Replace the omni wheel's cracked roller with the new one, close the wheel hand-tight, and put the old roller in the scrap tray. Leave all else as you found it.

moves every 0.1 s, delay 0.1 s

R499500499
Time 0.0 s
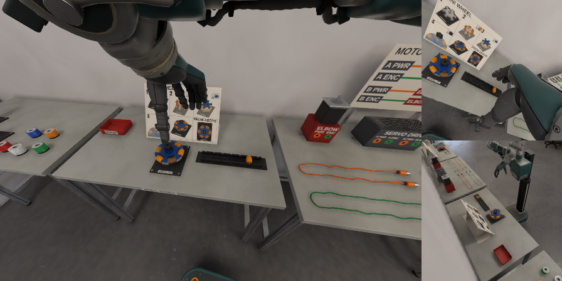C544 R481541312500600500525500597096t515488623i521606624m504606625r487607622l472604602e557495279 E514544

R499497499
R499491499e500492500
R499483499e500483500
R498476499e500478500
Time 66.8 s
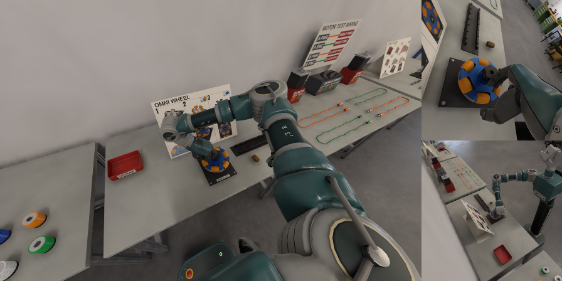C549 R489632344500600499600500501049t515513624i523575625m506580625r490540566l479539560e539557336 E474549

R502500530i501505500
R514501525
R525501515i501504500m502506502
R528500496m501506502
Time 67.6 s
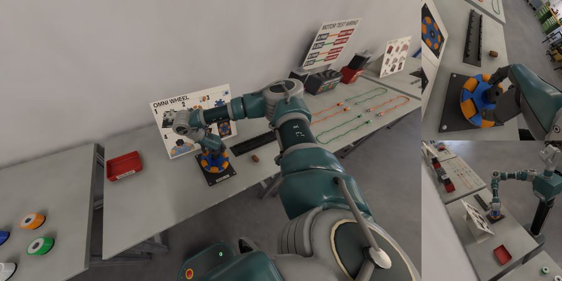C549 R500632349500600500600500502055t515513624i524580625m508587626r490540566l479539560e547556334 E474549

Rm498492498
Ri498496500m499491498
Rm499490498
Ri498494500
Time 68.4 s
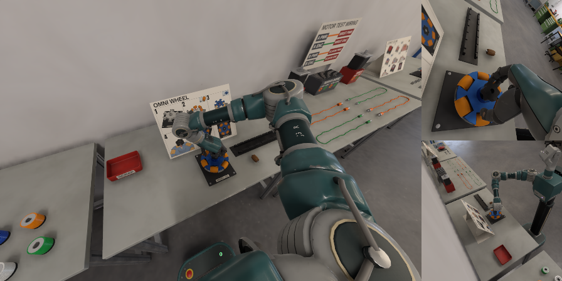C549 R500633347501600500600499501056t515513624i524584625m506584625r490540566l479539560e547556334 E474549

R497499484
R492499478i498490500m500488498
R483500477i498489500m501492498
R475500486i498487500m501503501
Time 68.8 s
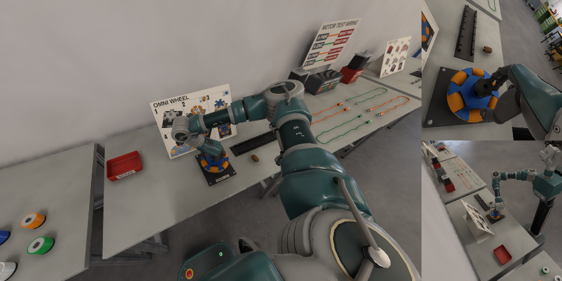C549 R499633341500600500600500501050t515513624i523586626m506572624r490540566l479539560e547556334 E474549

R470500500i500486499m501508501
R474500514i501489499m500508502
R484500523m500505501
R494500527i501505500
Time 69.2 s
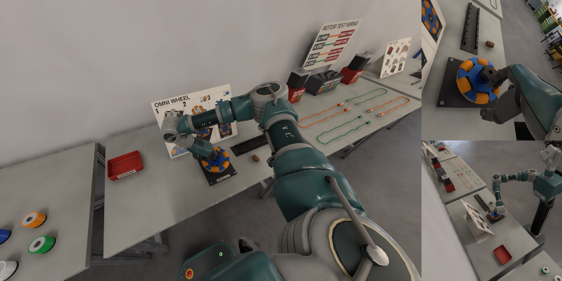C549 R490633343500600499600500501047t515513624i522572625m506579625r490540566l479539560e539558335 E474549

R498500530i501508500
R509501527i501508500m501504500
R522502520m501506501
R528501504
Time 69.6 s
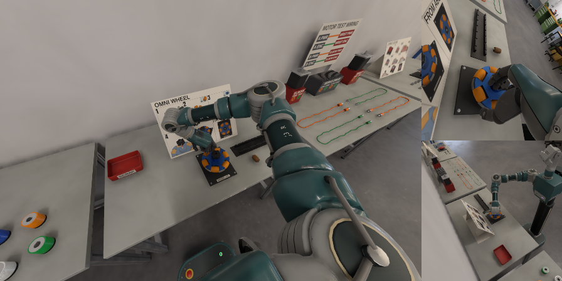C549 R491632354500600499600500501049t515513624i524579625m506577624r490540566l479539560e538557335 E474549

R525500486m500505501
R515498476m500501500
R505499474m498500500
R499499475m498495499
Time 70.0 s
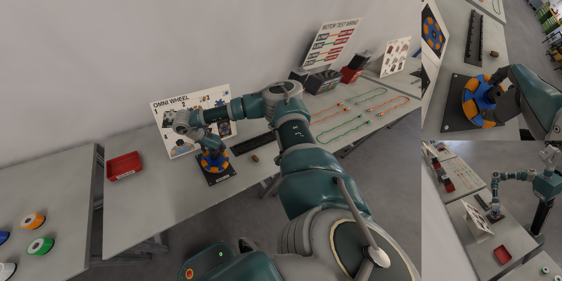C549 R499633350500600500600500502054t515513624i524580625m508586626r490540566l479539560e547556334 E474549

R499500476m498493499
R494500476m498492499
R485500477i498493500
R476500485i498491500m500499500
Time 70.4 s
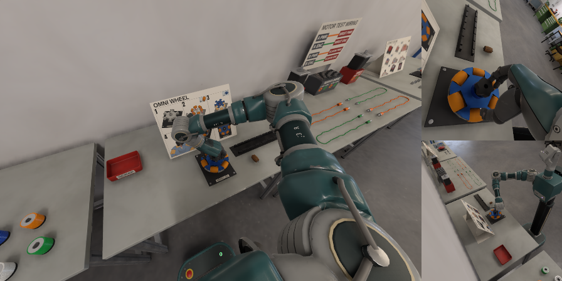C549 R499633341500600500600500502055t515513624i525588625m506580625r490540566l479539560e548557334 E474549

R470500499i499488500m501501500
R474500514i500487500
R483500525i501490500
R493500529i502497500
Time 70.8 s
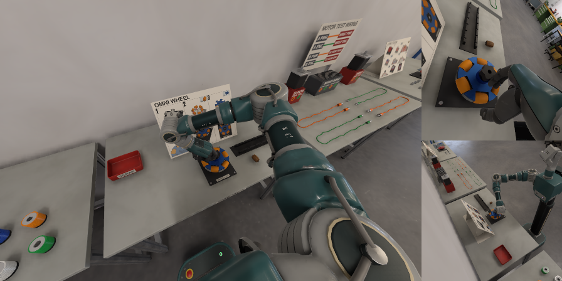C549 R490633343500600500600500501049t515513624i522575625m506580625r490540566l479539560e540559336 E474549

R498499530i501503500
R509501527i501505500m501504501
R522501519i500506500m501505501
R528500504m501506501
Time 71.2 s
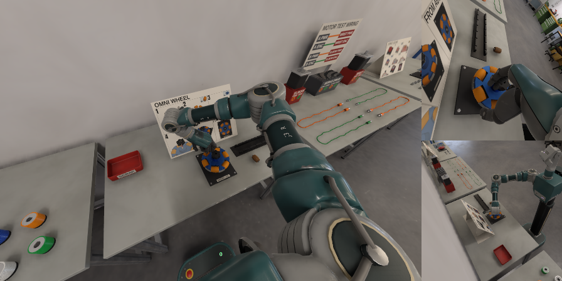C549 R491633354500600499600500501049t515513624i523578625m506577624r490540566l479539560e538558335 E474549

R525500486m500504501
R519500477
R517501476t500501500i500499500
R511501482t500507500i500494500m498499499
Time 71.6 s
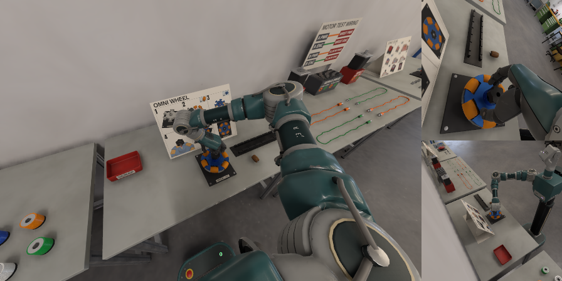C549 R501633350500600500600500502054t515513624i523580625m507584626r490540566l479539560e547557334 E474549

R505500492500501499500t500512500i500488500
Rt500512500i500489500m500501500
R499500500500501500500t500510500i500499500
R499500499500502500500t501506499i500496499m500496500l500500499
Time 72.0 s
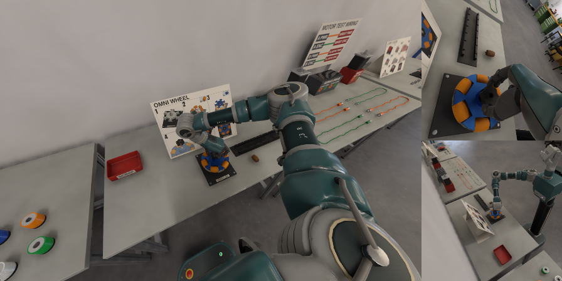C549 R503633348500600500600500501041t514522625i524574626m506583625r490540566l479539560e551557334 E474549

R500500498500503500500t503520494i499488497m500488498r500500497l500500498
R500500498500508500500t504533487i498479495m499481495l500500497
R501500499500516500500t505535485i497478494m499484495r500500497l501500497
R501499499500522500500t505537484i497475493m500484495r500500497e490480503
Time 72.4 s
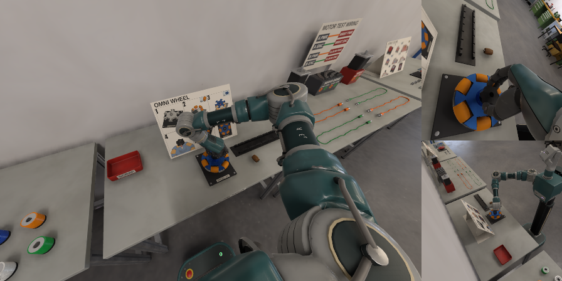C549 R503633347500600500600500492034t515525624i525574625m506576624r490540563l479539558e551558333 E474549

R501499498500526500500t505537485r500500497l501501498
R501499498501521500500m500485496r500500497l500500498
R501499498500511500500t506537484r500500497l500500498
Rt507538484l500500498
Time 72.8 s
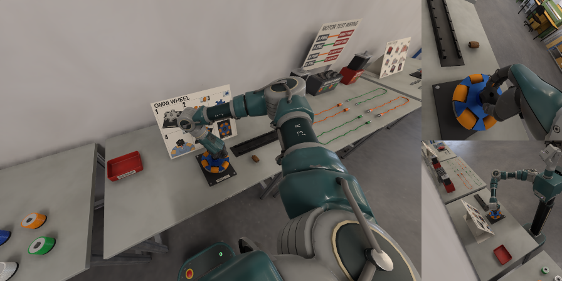C549 R503634348500600500593500463033t513525624i526572625m507575624r490540560l479540555e548554334 E474549

Rr500501497l500501498
hold
R500500498500505500500
R500500499500513500500r499501499l500501498
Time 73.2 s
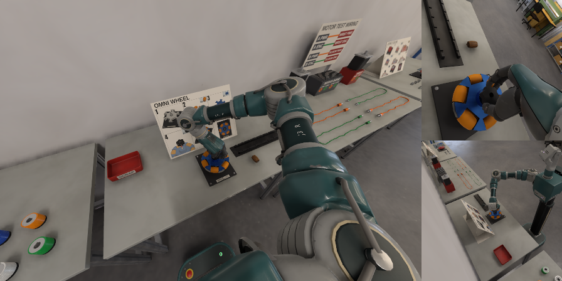C549 R503634347500600500592500461033t514525624i526572625m506575624r490541557l479540553e548554334 E474549

R500500499500519500500
R500500499500522500500
R500500498500522500500t507538484i495477493r500502499
R500500498500522500500
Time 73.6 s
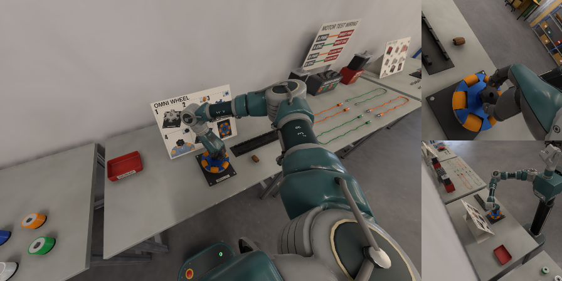C549 R503634348500600500578500438033t514525624i526572625m506575624r490542556l478541551e549556334 E474549

R500500498500522500500
R500500498500522500500
R500500498500522500500e506501499
R500500498500521500500
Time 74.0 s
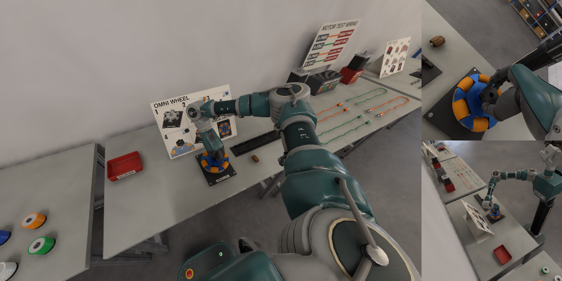C549 R503634348500600500555500416034t515524624i524572625m506574624r490543556l478541551e552558333 E474549

R500500498501521500500
R500500498501522500500
R500500498500522500500
R500500498500522500500
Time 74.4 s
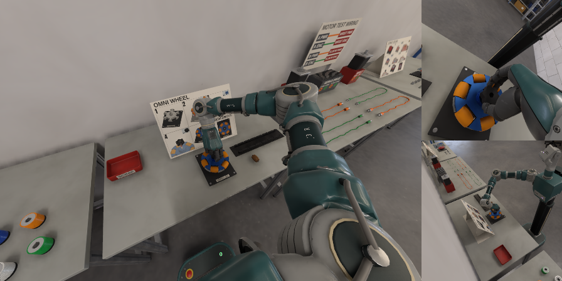C549 R503633348501600500527500404034t515524624i524572625m506574624r490543556l478541551e556557332 E474549

R500500498500522501500
R500500498500522501500
R500500498500522500500
R499500498501522500500t510539484
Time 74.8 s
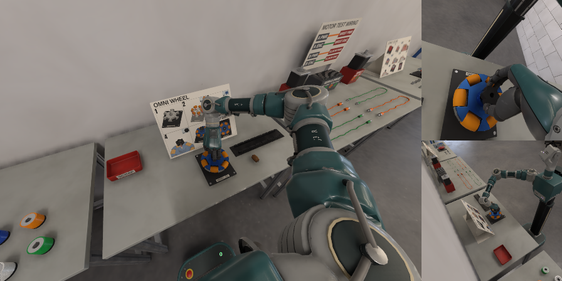C549 R504633348500600500496500400033t511525624i524572625m506575624r490543556l478541551e561558330 E474549

R499500498501519500500
R498500498500514501500t513538484
R498500498500510501500
R498500498501508500500t515539483
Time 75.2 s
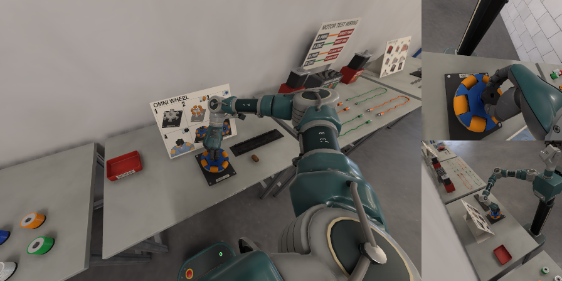C549 R504633348500600499473499404033t509525624i525571625m507575624r490543556l478541551e567558328 E474549

R498500498501508500500
R498500498501508500500t517539483
R498500498501508501500
R498500499500508500500
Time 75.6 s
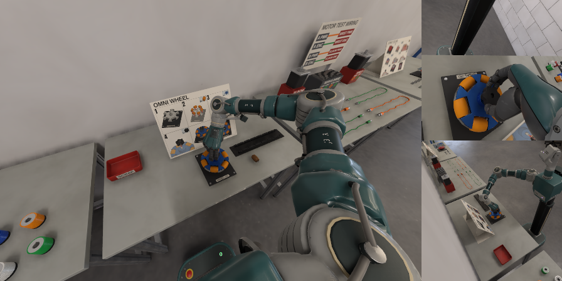C549 R504633347500600500464500407033t509525624i525571625m507575624r490543556l478541551e569558327 E474549

R499499499500499500500
Rt519540482
hold
hold
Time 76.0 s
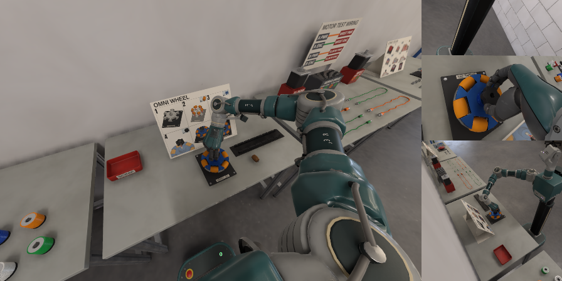C549 R504633347500600499465499406033t511525624i525571625m507575624r490543556l478541551e569558327 E474549

hold
Rt515535486i496480494m499487496
Rt507515497i498491499m499494499
Rt499500500i500501500m500501500
Rt500499500i500501500
R499499499t500499500i500502500m500502500
R500497499t501499500i500502500m500502500
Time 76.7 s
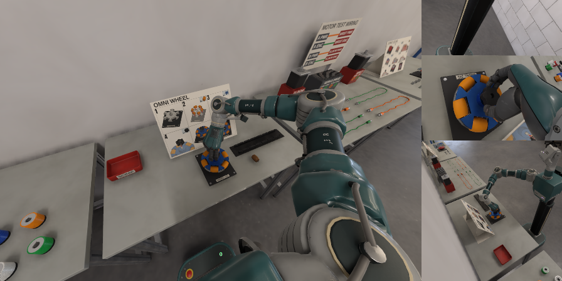C549 R504633347500600499464500407038t510522624i525573626m507577625r490543556l478541551e570558327 E474549

R500488499t501496500i500504500m500504500
R503479499501502500500t502493499i499504499m500504500r500499502l500499502
R517479500500507500500t503495500i499502500r500498506l500498505
R534485503500512500500t503498500i499500500m499500501r500499504
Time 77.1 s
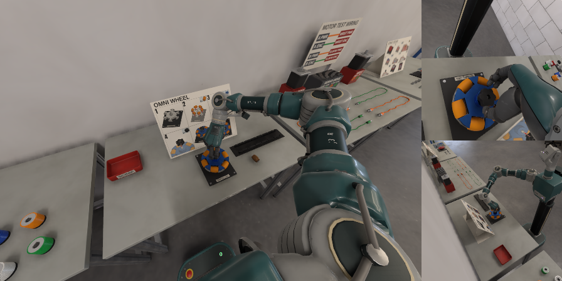C549 R505627347500600500462500407047t512517624i524577625m507581625r490542557l478541552e572557326 E474549

R547493505500515500500m499498501r500497504
R551497506500517500500t502501500m500496500r500498504l501500502
R552499505500518500500m500496500
R552499505500518499500m500497500l501500502
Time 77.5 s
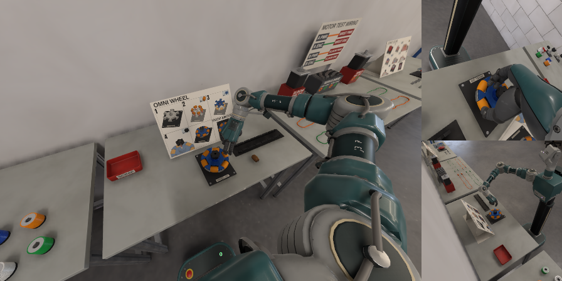C549 R524625350500600500442500418046t514516624i524577625m506579625r490539563l478539556e586555317 E474549

R552500505501517499500r500500502l500500502
R552502506501517500500
R549512505500517500500r500501501l500500502
R543523504500517500500r500501501
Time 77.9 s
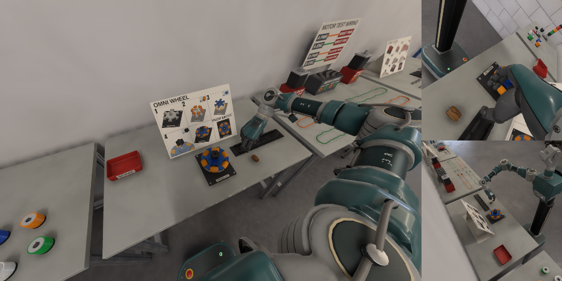C549 R546626352499600501424500435045t515517624i524577625m506576625r490539565l478539558e598555304 E474549

R529534502500516499500
R516538501501515499500
R505534499501512499500
R501525498501509500500
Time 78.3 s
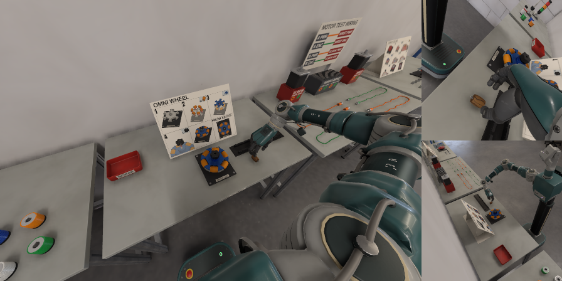C549 R557640354500600500411500454044t515517624i524577625m506576625r490540566l478539560e601557300 E474549

R499513498
hold
hold
hold
hold
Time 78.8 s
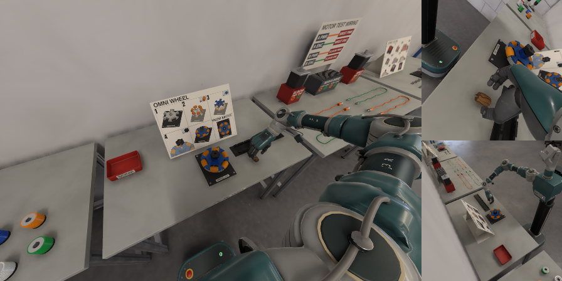C549 R557645354500600501409500459044t515517624i524577625m506576625r490540566l478539560e601558300 E474549

R498507500500498500500
R496515502500497500500t500502500i500497500m500497500e490503513
R496520501t500508500i500492500m500492500e488504516
R498519501500499500500t500511500i500488500m500488500e490504511
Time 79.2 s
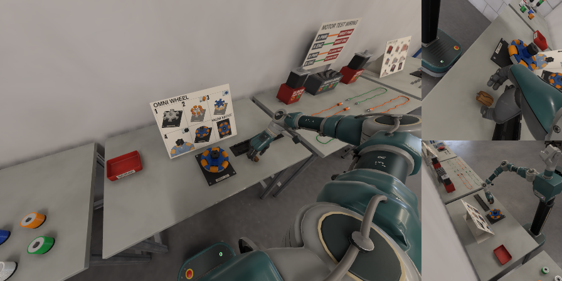C549 R556649355500600500410500457042t515518624i524575625m506575625r490540566l478539560e599559302 E474549

R500513498t500511500i500489500m500489500
Rt500508500i500494500m500495500
Rt500498500i500499500m500499500
Rt501505499i499497499m500497499r500500499l500500499
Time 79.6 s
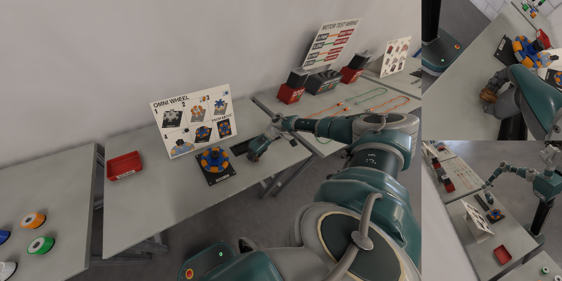C549 R556654355500600500410500456024t515526625i524565626m506565626r490540566l478539560e597560305 E474549

Rt501512497i499494498m500494497r500500497l501500497
Rt502517495i499492497m500492496
Ri499493498m500493497r500500497
Rt501517496i499491498m499492498r500500497l501500498
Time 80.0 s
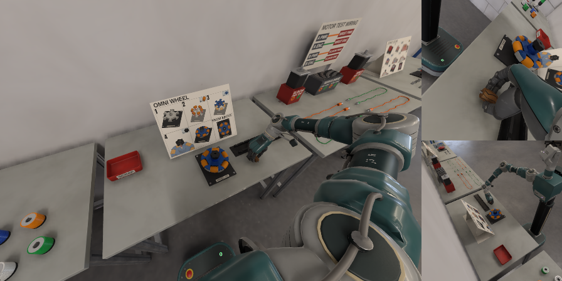C549 R556654355500600500410500456022t515527624i524564625m507564625r490540563l479539557e597560305 E474549

R499496499t501516496l501500498
R499483499500501500500m499491497r500500497l500500498
R499468499501502500500r500500497l500500498
R500453499501503500500
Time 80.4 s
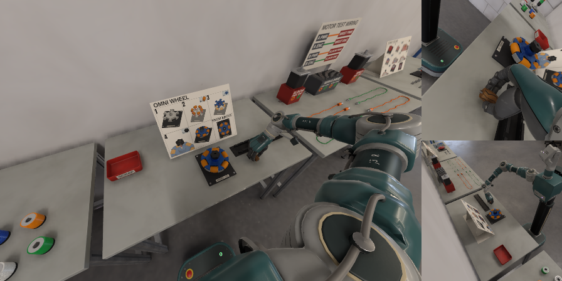C549 R556650355500600500410500457021t515527624i524564626m506564625r490540560l479539555e598560304 E474549

R498445498500504500500r500501497l500501498
R488445498500504500500
R475451498500504500500
R460466497499503500500t501517495r499501499l500501499
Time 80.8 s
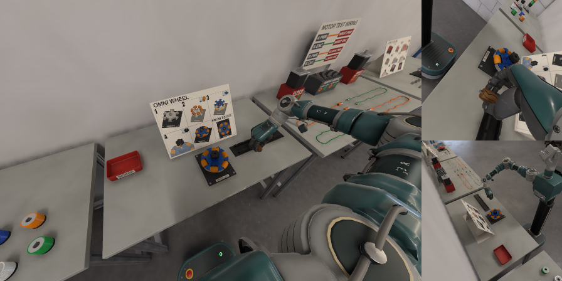C549 R553628354500600501408500462021t515527624i524564626m506564625r491541557l479540552e604556297 E474549

R448481496499503500500
R442493495500504500500
R441497495500504500500r500501499l500501499
R441499495500504501500e481498524
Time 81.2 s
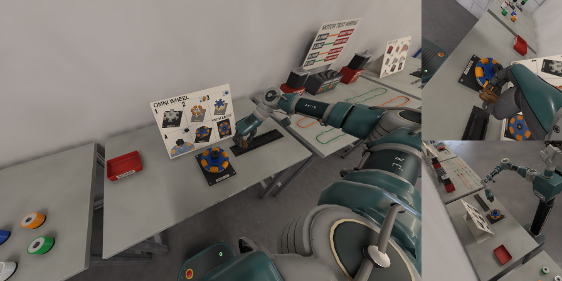C549 R532621353501600500406501467021t515527624i524564626m506564625r490541557l478541552e601555300 E474549

R441500495501504501500e478497526
R441500495501504501500
R441499494501503500500
R441499494500503500500
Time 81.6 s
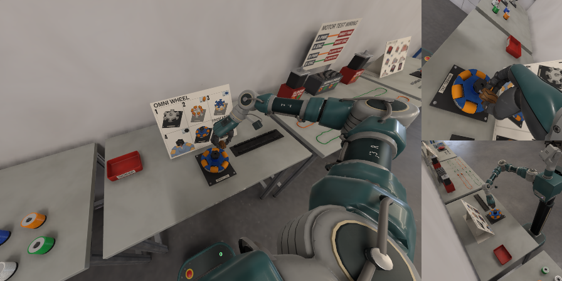C549 R508622352500600500404500472021t515527624i524564626m506564625r490542556l478542551e592554311 E474549

R441499495500504501500
R442500495501504501500
R442499495501504501500
R441499495501504501500
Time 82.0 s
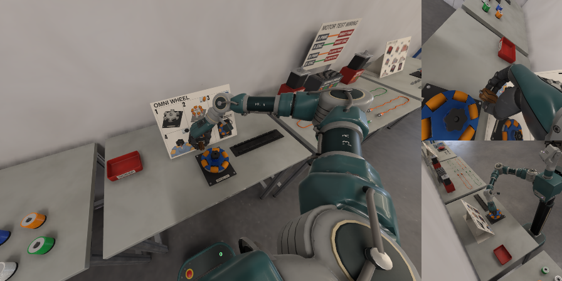C549 R484622351501600500403501477021t515527624i524564626m506564625r490542556l478542551e578554322 E474549

R441499495500504501500
R441500494500503500500
R442500495501503500500
R442499495501504501500
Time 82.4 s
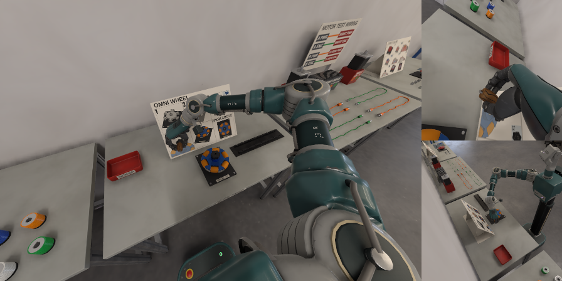C549 R459622349501600500402501482021t515527624i524564626m506564625r490542556l478542551e560554331 E474549

R442499495501504501500
R442499495501504500500
R441499495501504500500
R441499495501504501500
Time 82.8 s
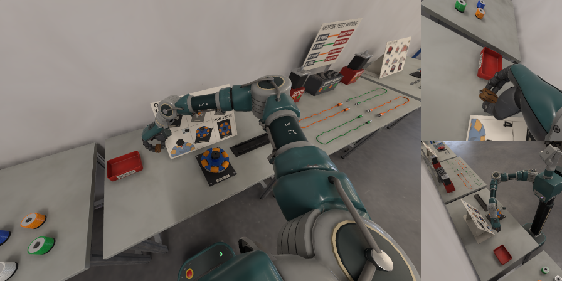C549 R436622348501600500401501487021t515527624i524564626m506564625r490542556l478542551e538553335 E474549

R442499495501504501500
R442500495501504501500
R442501495501503500500e440500486
R445509495500503500500
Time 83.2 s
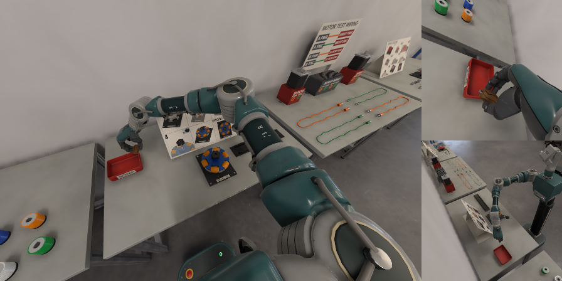C549 R411622347500600500400500493021t515527624i524564626m506564625r490542556l478542551e515554334 E474549

R449518496501504501500
R464533497501504501500
R480542498501503501500
R493540499501503500500e487535486
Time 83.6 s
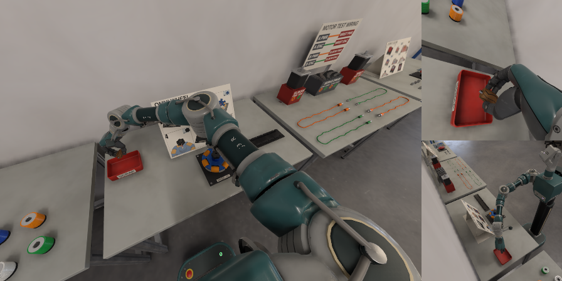C549 R393631346501600500400501497021t515527624i524564626m506564625r490542556l478542551e494560325 E474549

R499530499e495530490
R502516499
hold
hold
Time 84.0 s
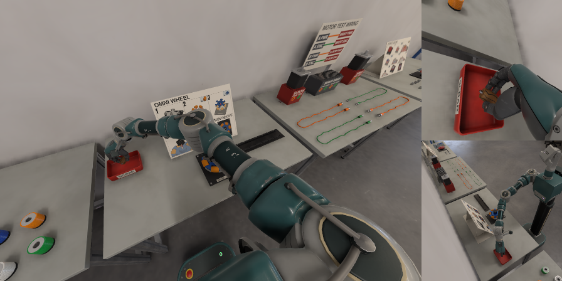C549 R392642346501600501400501500021t515527624i524564626m506564625r490542556l478542551e490571321 E474549

hold
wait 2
R500509499
R500518498e496520491
R501523497
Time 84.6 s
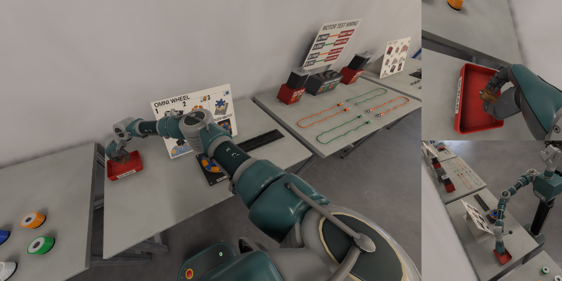C549 R392643346501600501400501500021t515527624i524564626m506564625r490542556l478542551e490572321 E474549

R501520497
R501514498
R500510498t501513497i499493498m500494498r500501500
R500505499500500501500t500504499i500498499m500498499
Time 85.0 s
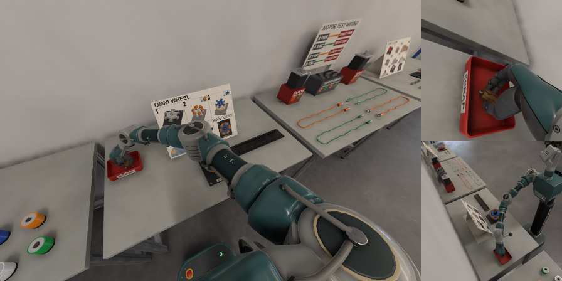C549 R393652346501600501400501499021t515527624i524564626m506564625r490542556l478542551e489579318 E474549

Rt500499500i500501500m500501500r500499500
Rt500499500i500502500r500499500
Rt500499500i500502500m500502500
Rt500498500i500503500m500502500
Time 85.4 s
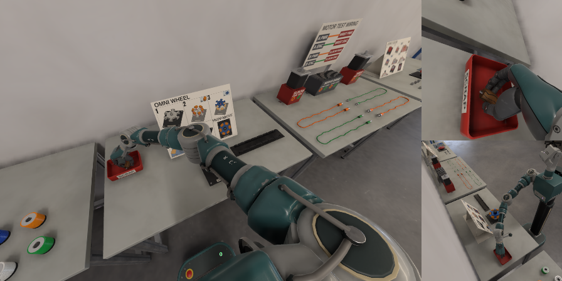C549 R392653346500600500400500499025t515525624i524565626m506565626r490542556l478542551e488580317 E474549

Rt500495500i500507500m500507500r500500501l500499501
Rt500495500r500499504
Rt500498500l501498505
Rr500499507l501499503
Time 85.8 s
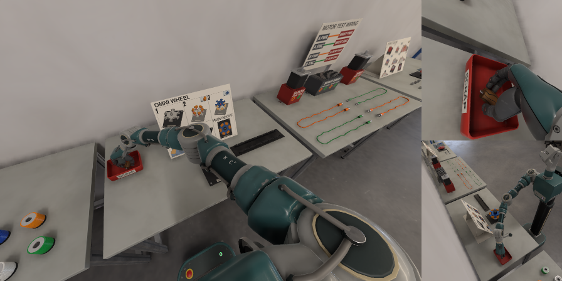C549 R392653346500600500400500499034t515521624i524571626m506571626r490541557l478541552e488580317 E474549

R502499498l501499506
Rr500500504l500499504
R501499499r500500502l500499504
Ri500499500r500500502
